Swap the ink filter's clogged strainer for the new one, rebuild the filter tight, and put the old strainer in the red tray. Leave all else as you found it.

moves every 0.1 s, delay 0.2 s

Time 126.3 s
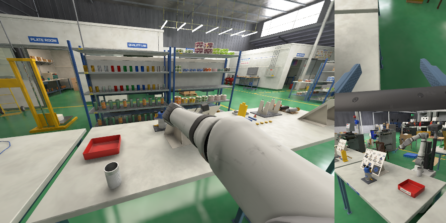C521 R552573348579559515524492403110e527529250 E480520

hold
R500499500
R500496500e500495500
R500491500e500490500
R500486500e500486500
R500482500e500483500
R500478500e500480500
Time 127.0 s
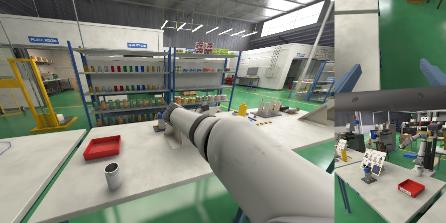C521 R552573348579559515524492403110e527528250 E480520

R500475500e500479500
R500475500e500479500
R500477500e500479500
R500479500e500479500
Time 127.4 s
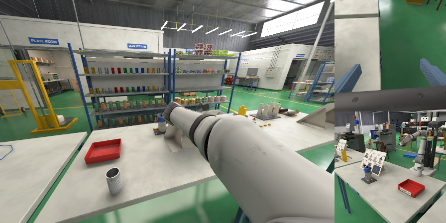C521 R552571348579559515524492403110e527529250 E480520

R500480500e500479500
R500479500e500479500
R500478500e500479500
R500479500e500479500
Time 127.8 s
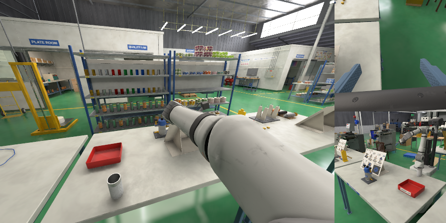C521 R552571348579559515524492403110e527529250 E480520

R500479500e500479500
R500480500e500479500
R500479500e500479500
R500480500e500479500
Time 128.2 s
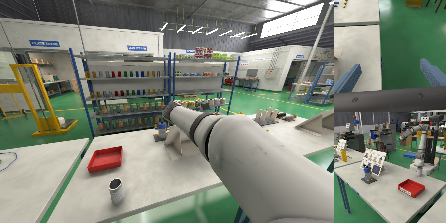C521 R552571348579559515524492403110e527528250 E480520

R500478500e500479500
R500479500e500479500
R500479500e500479500
R500479500e500479500
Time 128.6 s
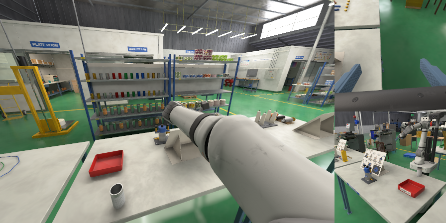C521 R552571348579559515524492403110e527529250 E480520

R500480500e500479500
R500479500e500479500
R500479500e500479500
R500479500e500479500
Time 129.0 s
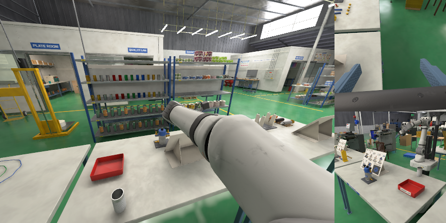C521 R552571348579559515524492403110e527528250 E480520

R500480500e500479500
R500479500e500479500
R500479500e500479500
R500480500e500479500
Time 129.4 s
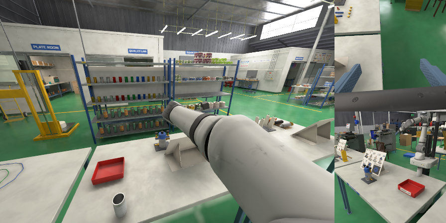C521 R552571348579559515524492403110e527528250 E480520

R501483500e500479501
R501487500e500481501
R500491500e500487501
hold
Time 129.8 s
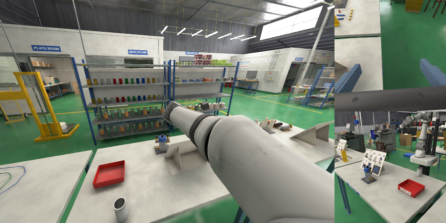C521 R553572348579559514524492403110e527529250 E480520

hold
hold
hold
E501501
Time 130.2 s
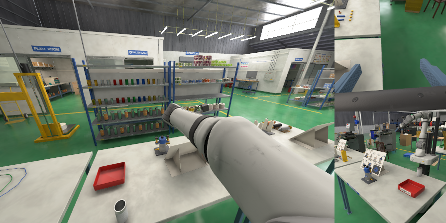C521 R552573348579559514524492403110e527529250 E480520

E510514
E529542
E551573
E566594
E567594
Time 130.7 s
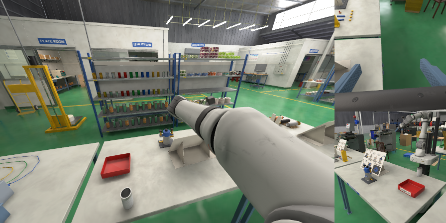C532 R568568340581559504511492401110e530524246 E487531

E551572
hold
hold
hold
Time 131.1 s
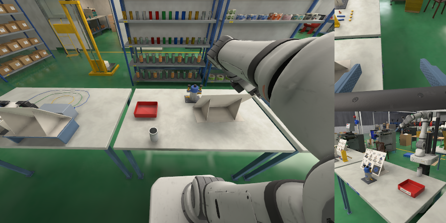C548 R590561326580559488491492401110e534517242 E499547

hold
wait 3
B502500496
B507500483
B515499464
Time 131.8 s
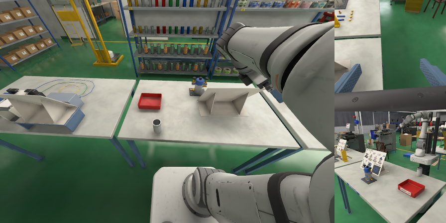C549 R591561325580559486489492401110e534517242 E500549

R501500502 B522499444
B527499428
R501500500 B529499417
B529499411
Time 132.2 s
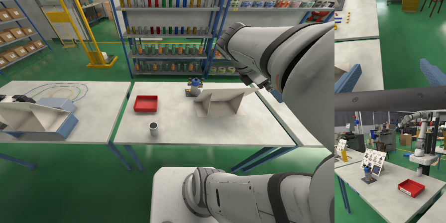C549 R591561325580559487489492401110e534517243 E500549

B525499412
B520499419
B515497438
B507496461
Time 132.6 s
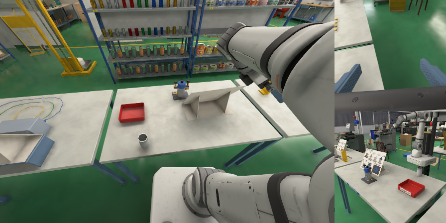C549 R592561325580559486489492401110e534517243 E500549

R500500500 B507496488
R497498497 B516496517
B526496543
R500502507 B532498568
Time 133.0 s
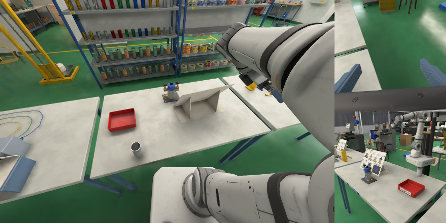C549 R591560326580559487489492401110e534517243 E500549

R498500501 B534499587
B532500593
B527502585
B518501569
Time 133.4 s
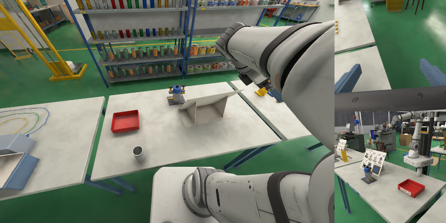C549 R591561326580559487489492401110e534517242 E500549

hold
hold
R500500498
hold
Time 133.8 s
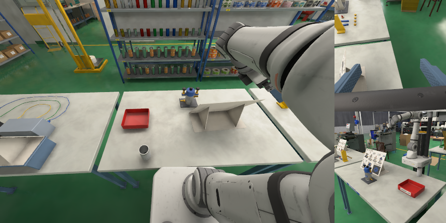C549 R591561326580559486489492401110e533517242 E500549

hold
hold
R500499499
hold
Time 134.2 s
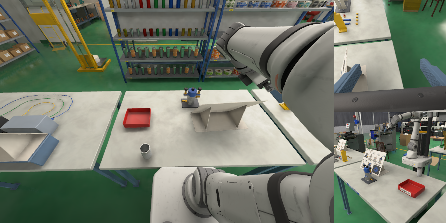C549 R591561325580559486489492401110e534517242 E500549

hold
hold
R495506509508506501460 B500500500
R491512520518514502460
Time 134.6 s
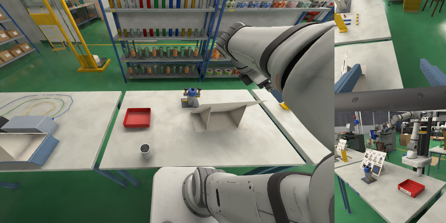C549 R591561325580559487489492401110e534517242 E500549

R487519531526521503460
R483523537532526504460
R481525540534530504460
R480526541533532504460
